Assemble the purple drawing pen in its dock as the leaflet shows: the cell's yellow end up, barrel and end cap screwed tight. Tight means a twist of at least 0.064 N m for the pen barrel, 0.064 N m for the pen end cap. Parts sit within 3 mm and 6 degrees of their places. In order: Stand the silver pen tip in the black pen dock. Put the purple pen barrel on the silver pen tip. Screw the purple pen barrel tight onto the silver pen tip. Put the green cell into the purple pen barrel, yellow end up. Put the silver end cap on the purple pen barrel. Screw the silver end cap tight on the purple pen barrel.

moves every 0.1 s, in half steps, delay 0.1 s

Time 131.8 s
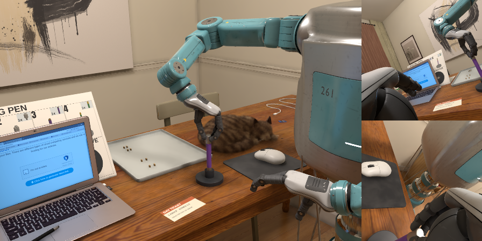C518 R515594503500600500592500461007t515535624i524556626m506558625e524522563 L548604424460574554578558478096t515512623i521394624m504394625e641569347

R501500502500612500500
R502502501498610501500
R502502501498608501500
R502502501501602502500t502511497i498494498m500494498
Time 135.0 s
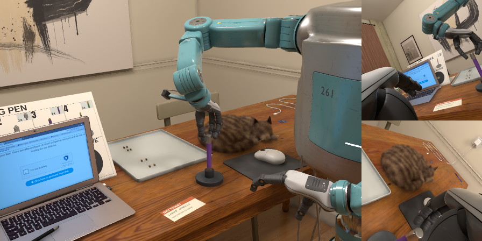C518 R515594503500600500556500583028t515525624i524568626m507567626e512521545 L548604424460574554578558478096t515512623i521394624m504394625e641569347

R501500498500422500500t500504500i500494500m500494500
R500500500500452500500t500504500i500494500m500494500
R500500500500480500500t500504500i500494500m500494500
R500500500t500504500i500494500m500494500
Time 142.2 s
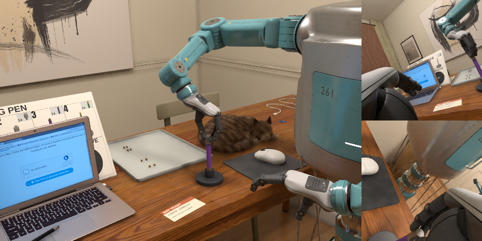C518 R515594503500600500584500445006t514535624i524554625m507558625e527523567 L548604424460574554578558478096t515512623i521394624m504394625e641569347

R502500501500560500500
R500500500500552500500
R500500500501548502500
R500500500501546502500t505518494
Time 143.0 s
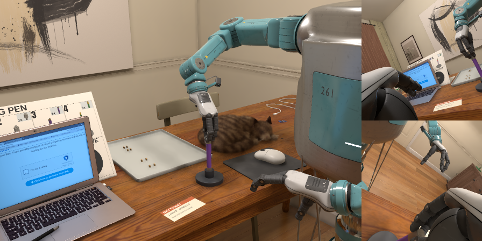C518 R516595503500600500520500402007t513534624i524554625m506559625e545524581 L549604424460574554578558478096t515512623i521394624m504394625e641569347

R500502500500548500500t507517494i498492497
R500502500500544500500t507518494m499489495e532502512
R500500500500528500500
hold
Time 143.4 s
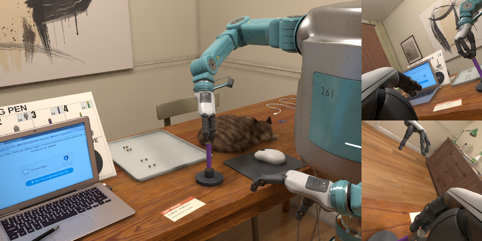C518 R516595503500600500488500401006t512535624i524553625m506558626e552523584 L549604424460574554578558478096t515512623i521394624m504394625e641569347

hold
hold
R500502500500480500500
R500502500500458500500t509518494
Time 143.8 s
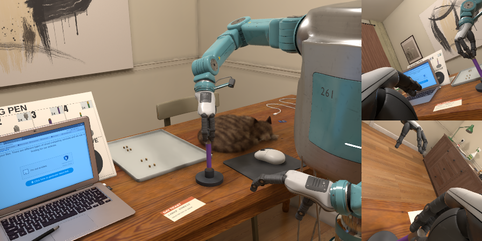C518 R516595503500600500488500401006t512535624i524553625m506558626e553524584 L549604424460574554578558478096t515512623i521394624m504394625e641569347

R498502501500438500500
R498502501500426500500
R500502500500430500500
R500502500499444498500t503517494i497490496
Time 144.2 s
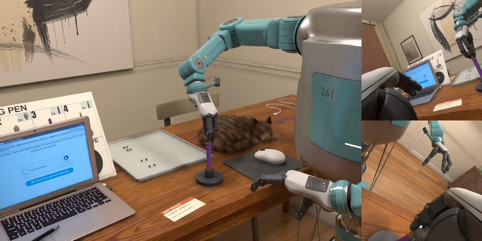C518 R515595503499600500533500406006t518535624i525555626m505556625e545524581 L548604424460574554578558478096t515512623i521394624m504394625e641569347

R500502500499468498500
R500500500500488500500t501517494i497489496m500493497
hold
hold
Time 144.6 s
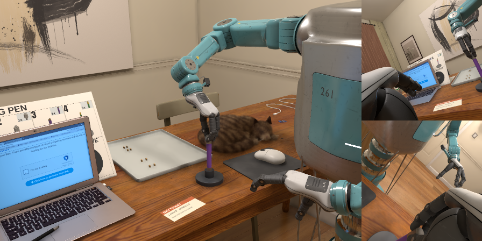C518 R515595503500600499552500414005t519535624i524556626m505556625e539524577 L548604424460574554578558478096t515512623i521394624m504394625e641569347

R500502500502490499500t499516494
R500502500502480499500t499512496i498491497m500495498e480494489
R499502498500482500500t500504499i499497499m500498499
R500502500500490500500t500499500i500501500m500501500
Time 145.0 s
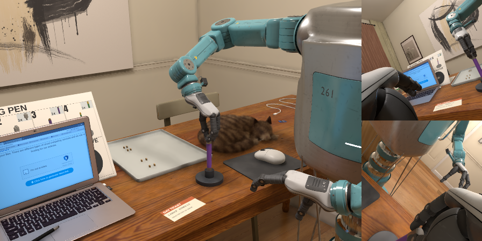C518 R515595503500600500559500419006t518535624i524556626m505556625e537524576 L548604424460574554578558478096t515512623i521394624m504394625e641569347

R500502500500496500500t500499500m500501500
R498502501500498500500t500498500i500502500m500502500
Rt500498500i500502500m500503500
R500498500t499494500i500507500m500507500
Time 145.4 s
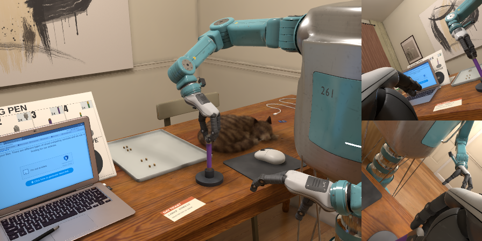C518 R515595503500600500562500421010t519533624i525558626m505558625e536523575 L548604424460574554578558478096t515512623i521394624m504394625e641569348

R500488500t498489500i499513499m500513500
R500476500t497487500i499514499m501514500
R500460500t498492500
R500444500t498496500
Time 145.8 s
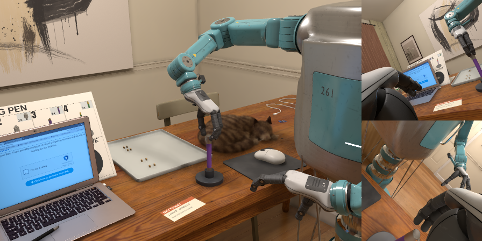C518 R515591503500600500562500421034t517522624i524571625m506571625e536523575 L548604424460574554578558478096t515512623i521394624m504394625e641569347

R500428500
R500420500
R502426499
R500440500
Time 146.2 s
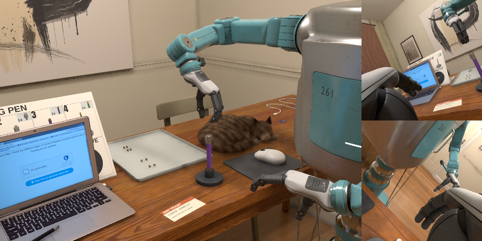C518 R515576503500600500562500421039t515520625i524574625m506574625e539521577 L548604424460574554578558478096t515512623i521394624m504394625e641569347

R500458500
R500470500
R500484500
hold
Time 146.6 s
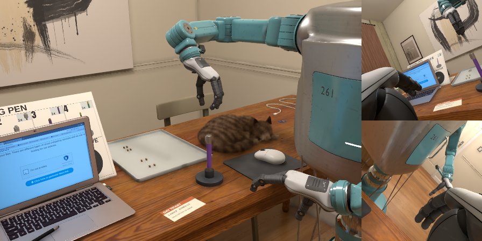C518 R516567504500600500562500421039t515520625i524574625m506574625e539520577 L548604424460574554578558478096t515512623i521394624m504394625e641569348

hold
hold
hold
hold
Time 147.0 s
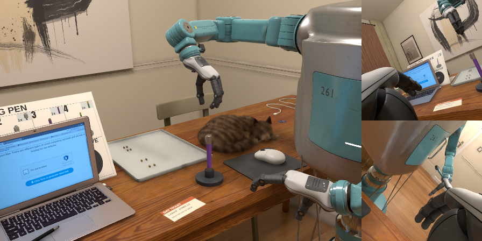C518 R515567504500600500562500421039t515520625i524574625m506574625e539520577 L548604424460574554578558478096t515512623i521394624m504394625e641569348

hold
hold
hold
hold
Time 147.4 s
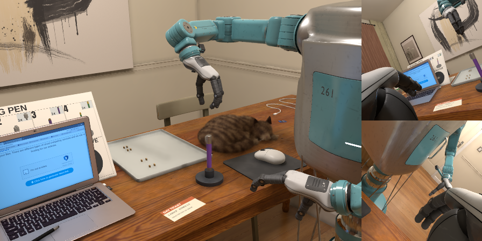C518 R515567504500600500562500421039t515520625i524574625m506574625e539520577 L548604424460574554578558478096t515512623i521394624m504394625e641569347

done
